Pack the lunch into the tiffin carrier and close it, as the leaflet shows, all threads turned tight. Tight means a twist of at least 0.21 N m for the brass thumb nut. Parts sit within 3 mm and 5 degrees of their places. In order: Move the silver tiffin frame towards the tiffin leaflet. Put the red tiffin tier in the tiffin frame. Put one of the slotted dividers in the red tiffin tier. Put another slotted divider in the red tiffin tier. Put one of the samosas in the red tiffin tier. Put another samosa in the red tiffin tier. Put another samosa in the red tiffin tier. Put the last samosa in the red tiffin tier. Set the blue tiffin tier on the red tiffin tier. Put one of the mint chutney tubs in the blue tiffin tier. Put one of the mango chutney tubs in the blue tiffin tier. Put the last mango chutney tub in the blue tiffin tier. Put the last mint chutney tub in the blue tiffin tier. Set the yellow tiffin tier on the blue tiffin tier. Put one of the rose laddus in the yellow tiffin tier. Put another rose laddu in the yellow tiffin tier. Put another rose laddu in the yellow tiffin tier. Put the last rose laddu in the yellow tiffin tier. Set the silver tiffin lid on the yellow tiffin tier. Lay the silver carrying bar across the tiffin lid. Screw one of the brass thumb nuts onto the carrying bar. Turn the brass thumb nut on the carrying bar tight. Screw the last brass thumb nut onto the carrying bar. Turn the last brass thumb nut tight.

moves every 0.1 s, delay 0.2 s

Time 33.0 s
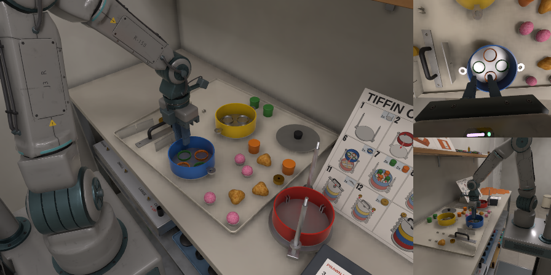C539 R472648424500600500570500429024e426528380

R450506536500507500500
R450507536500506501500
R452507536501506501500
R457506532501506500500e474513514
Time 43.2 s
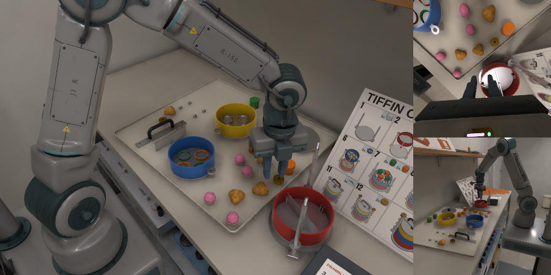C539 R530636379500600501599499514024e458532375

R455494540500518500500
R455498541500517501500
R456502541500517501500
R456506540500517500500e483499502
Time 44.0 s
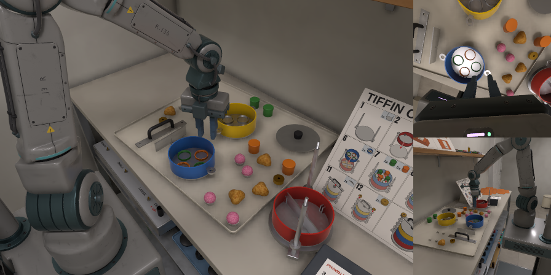C539 R491636414500600500593500463024e435525370

R459523537501516500500
R460525536501516500500
R463524534500514500500e479514531
R470519528500511500500
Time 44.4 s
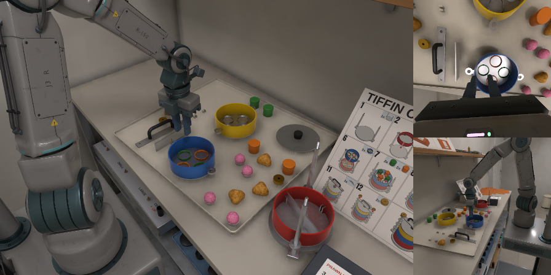C539 R473645430500600500581500442024e429528379

R478514521501509500500
R486509512501506501500
R492505507500503501500
hold
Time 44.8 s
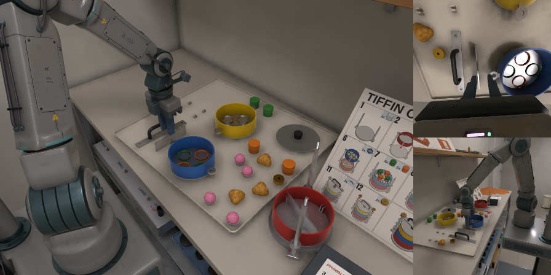C539 R461653441500600500571500429024e421533390

hold
hold
hold
R500507500
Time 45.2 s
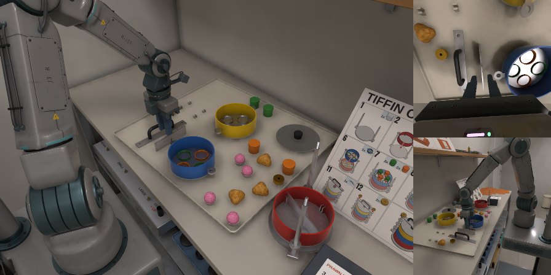C539 R459654442499600500570500428024e420534392

R500514499
R500519499501500499500
R500520499
R500516499
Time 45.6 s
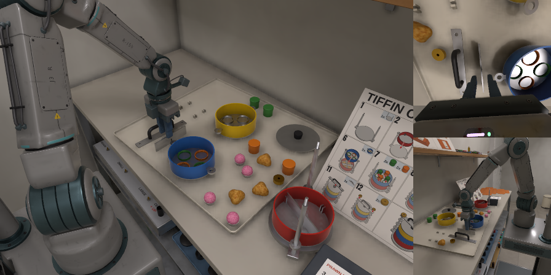C539 R459658442500600500570500428024e421536394

R500510500
R500504500
hold
hold
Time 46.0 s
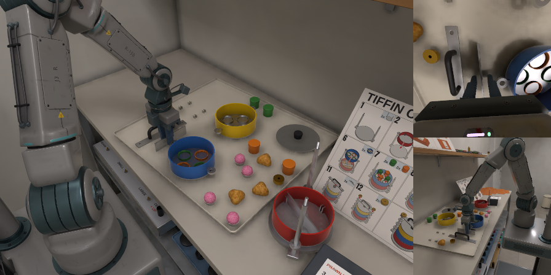C539 R459664442500600501570500428024e421538398

R500500500500500500476
hold
hold
hold
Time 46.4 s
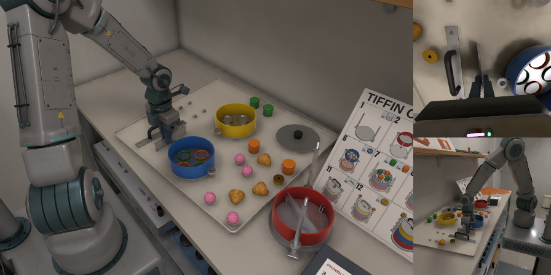C539 R459664442500600501570500428002e421538398

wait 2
R500493500
R501483499
R504469496500501500500
R510461490e498484471
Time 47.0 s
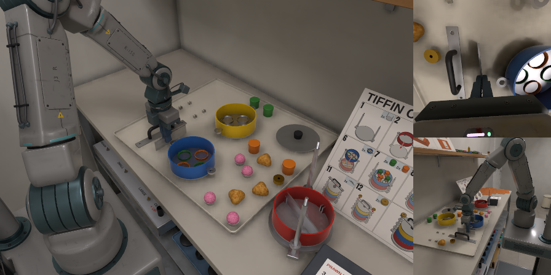C539 R459662442500600501570500428002e421538397

R523466478500503500500
R536476466500505500500
R544483459500506500500
R545487458499505500500
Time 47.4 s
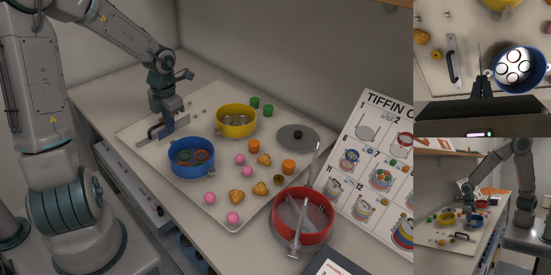C539 R466648435500600501567501426002e422531386

R544490458499505500500
R544492459500506500500e515497492
R545494458500506500500e515500497
R545496458499505499500e517502501
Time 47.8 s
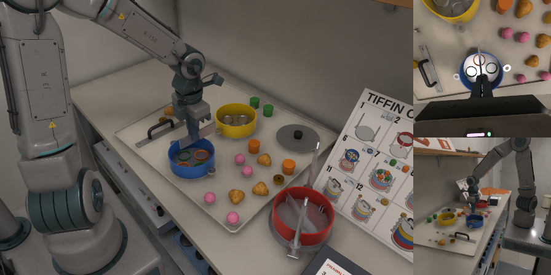C539 R486642417500600501561501421002e431527377

R545498458499505499500e520504504
R545499458500506500500e523505508
R545501458500506500500e527508510
R546503458500506499500e531510511
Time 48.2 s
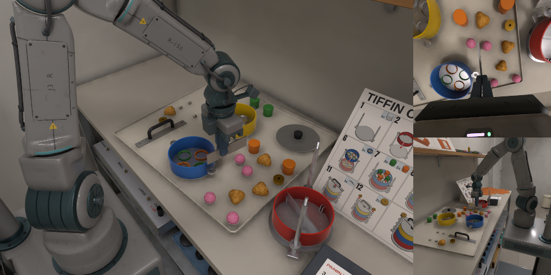C539 R506641399500600501555500416002e438528377

R545505458500506499500e535513510
R544507458500505500500
R544509459500505500500
R542509461500505499500
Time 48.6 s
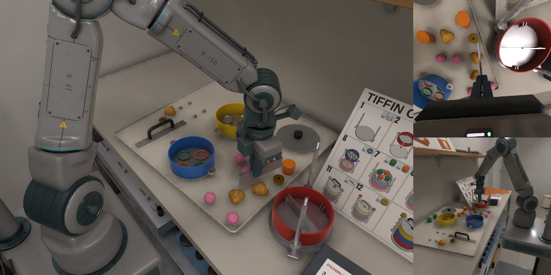C539 R526642381500600501547501412002e451532381

R534507468500504499500
R525505477499503499500
R516503486
R509502492500501500500
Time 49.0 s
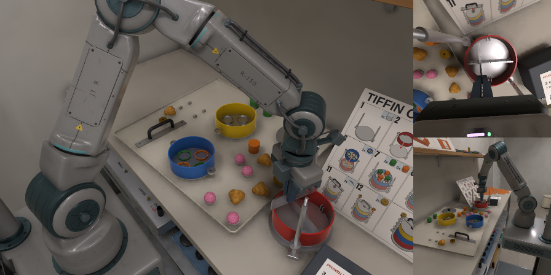C539 R542646365500600501541501409002e468539382

hold
hold
hold
hold
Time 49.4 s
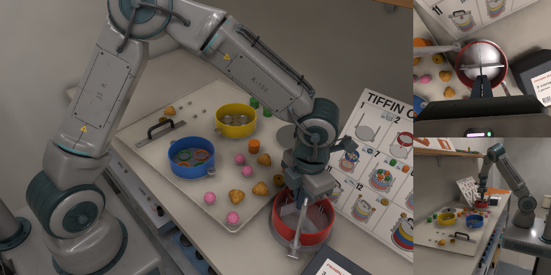C539 R546647362501600501540501408002e473542381

R500505499501501500500
R500510499503501501500e508505501
R501514499504500502500
R501514499504500502500
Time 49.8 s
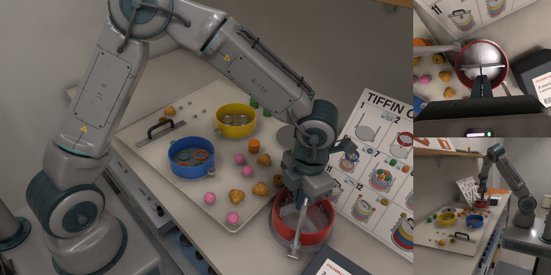C539 R546648362500600502539502408002e474542381

R500512499504500501500
R500507500503500501500
R500504500
R500502501
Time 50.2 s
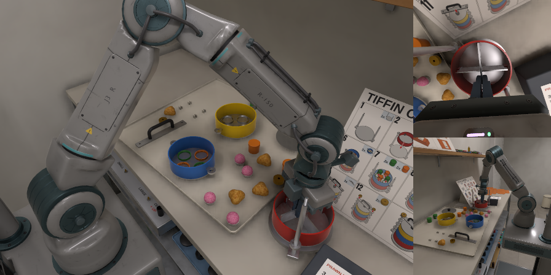C539 R546654362498600508539508408002e478544380

R499501501
hold
R500500501
R500500502498500499500
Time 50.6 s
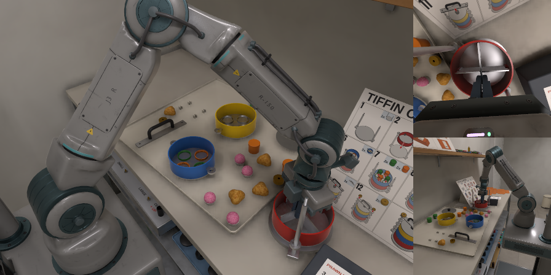C539 R546655362497600508539509408002e479545380

R500501501495500498500
R500502500493500497500
R500503500495500498500
R499502499
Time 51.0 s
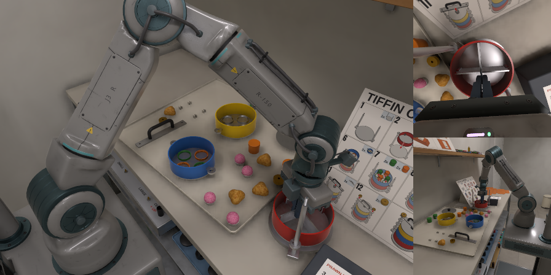C539 R546655363499600503539503408002e478545382

R499501499
R499501499
R500502500
R501502501
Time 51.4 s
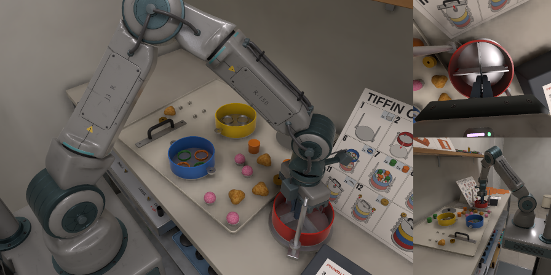C539 R546656362501600500539500408002e477545384

hold
R500500500
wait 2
R500504500
R500508500
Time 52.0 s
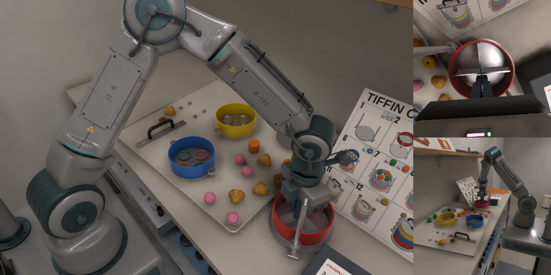C539 R546657363501600500539500408002e478546384

R500509500
R500506500
R500503500
hold
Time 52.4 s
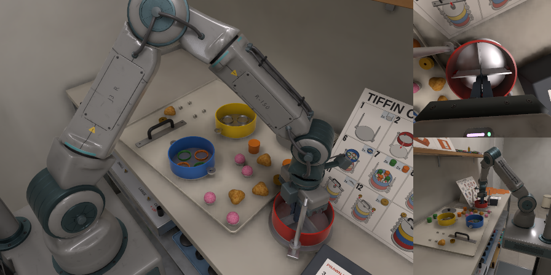C539 R546659363501600500539500408002e479547384

hold
R500500500500501500512
hold
R500500500500500500500
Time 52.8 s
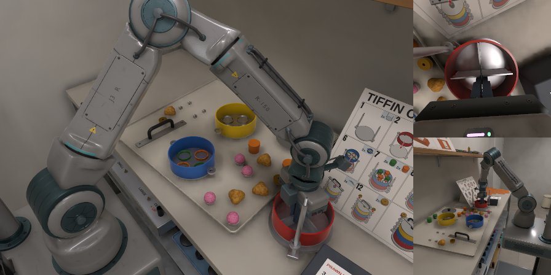C539 R546660363501600500539500408002e479547384

hold
R500499499
R500494499
R499486500
R497474502
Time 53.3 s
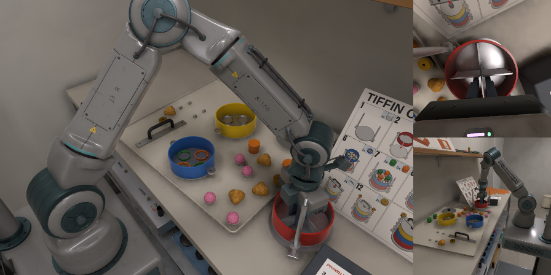C539 R546660362501600500539500408014e479547384

R491467504
R475472510e466480499
R460484518500501500535
R453498525500502500500
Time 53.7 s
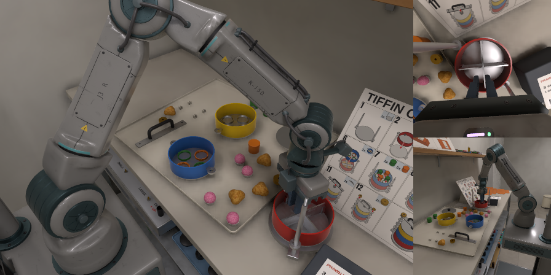C539 R543648364501600500539500408014e473542382

R454509528500504500500
R458515530500506501500
R463517530500506501500
R471515524500505500500e484500511
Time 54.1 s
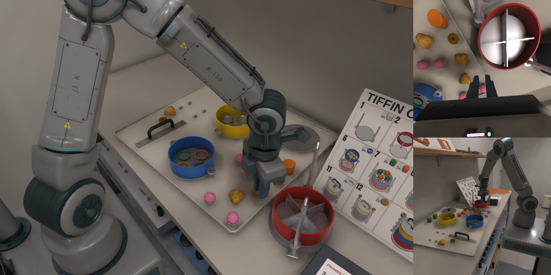C539 R523649374501600500534500406014e457534382

R480511517500504500500e489502510
R488507511500503501500
R493504506
R497502503
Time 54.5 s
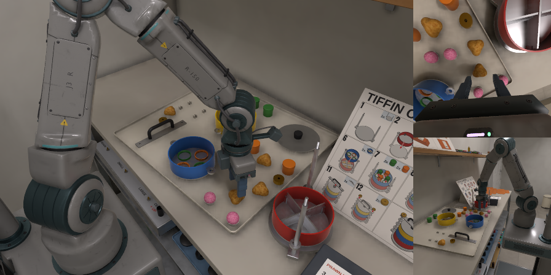C539 R512654384501600500528500404049e449533385

R499500501500500500500
hold
R500500500
R500501500
R500507500
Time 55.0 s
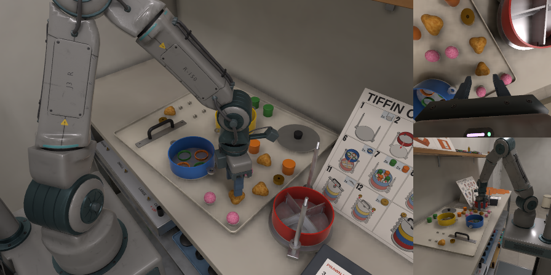C539 R511655385500600500527500404049e448534386

R500514500
R501520500
R500523499500499500500
R500518499
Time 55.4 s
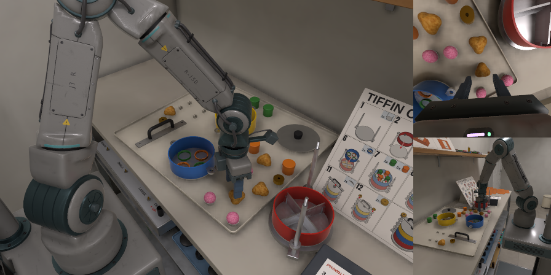C539 R511658385500600500527500404049e450535388

R500511499
R500505500
hold
hold
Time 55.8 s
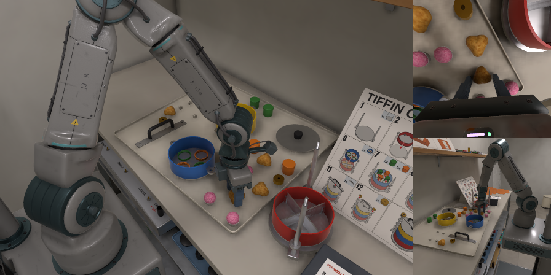C539 R511666385500600500527500404049e456538390

R500500500500500499497
hold
R500500500500500500497
hold
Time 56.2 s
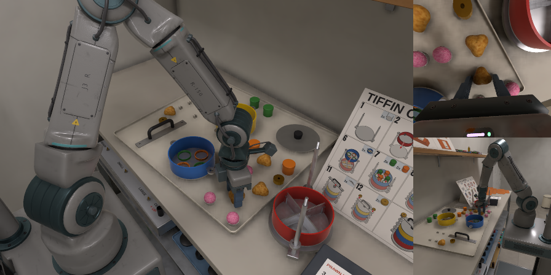C539 R511666385501600500527500404046e456538391

R500499500500500500497
hold
R500500500
R500500500500500500497
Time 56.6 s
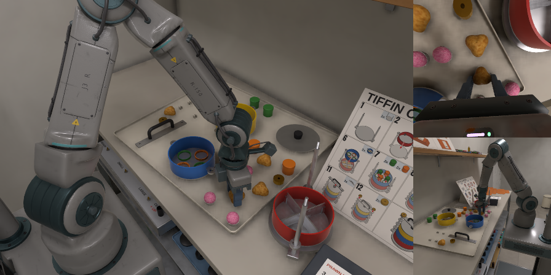C539 R511666385501600500527500404041e456538390

hold
R500500499500500500496
R500500499500500500509
R501499500500500500509
R504494498500502500500
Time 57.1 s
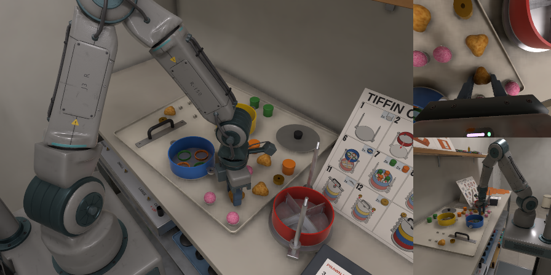C539 R511666385501600500527500404039e456538390

R508487495500506500500
R515477491500511500500
R523468487500515500500
R531461482500520500500e499498497
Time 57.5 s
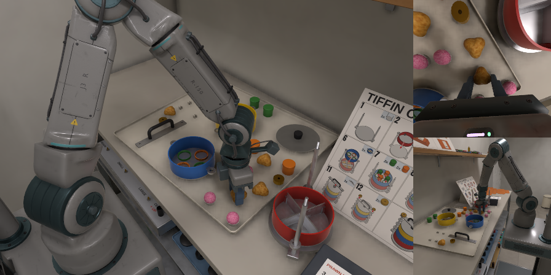C539 R512663384501600500523500403039e455538390

R536461478500523500500e505502501
R540470476500527500500e517509506
R542482475500528500500e527516509
R534500480500522500500
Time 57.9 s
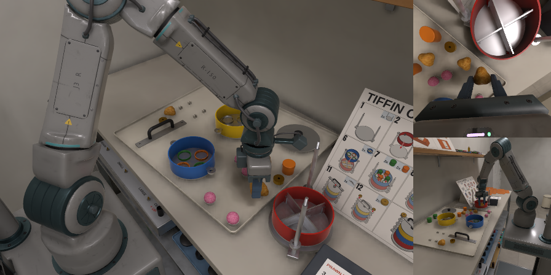C539 R525648376501600500496500400039e455537388

R521513488500513500500
R509514495500506499500
R502510499
R499505500
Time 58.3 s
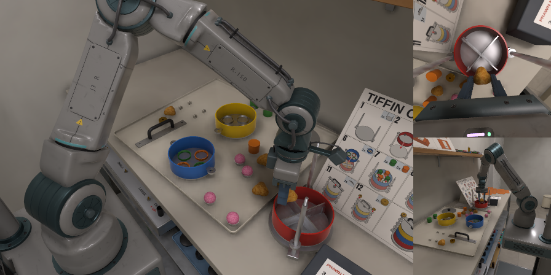C539 R539646368500600500464500407039e466544392

hold
hold
R500500500
R500501500
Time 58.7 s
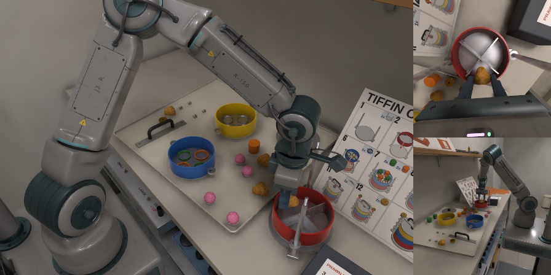C539 R540649368501600500463501407039e468545392

R500507500
R500514500500500501500
R500519500
R500521500
R499519499
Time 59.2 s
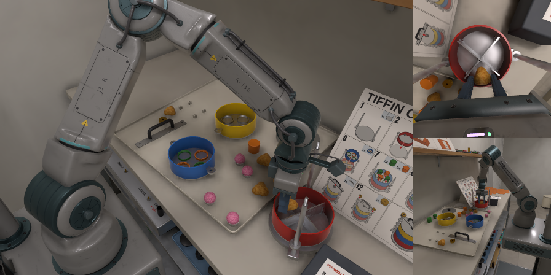C539 R540653368500600500463500407039e469546393

R500514500
R500510500
R500507500
R500504500
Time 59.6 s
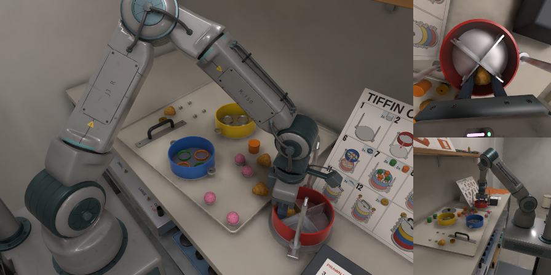C539 R539660368500600500463500407039e473549394

hold
hold
hold
R500499500500500500510
R500499500500500500503
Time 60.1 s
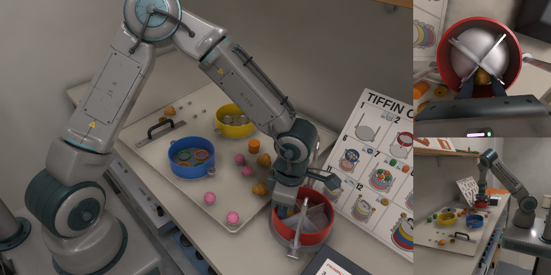C539 R539662368500600500463500407039e474550394

R500500500
hold
R500498500
R500494500e497500502
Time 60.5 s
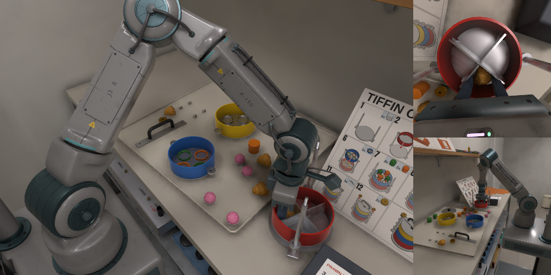C539 R539662368500600500463500407042e474550394

R500492500
R500493500
R500495499
R500497500
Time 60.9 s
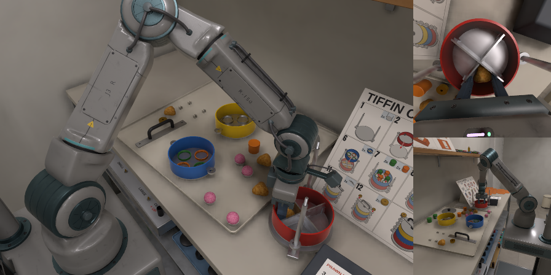C539 R539660368500600500463500407042e473550395

hold
hold
hold
R500493500
R500483501
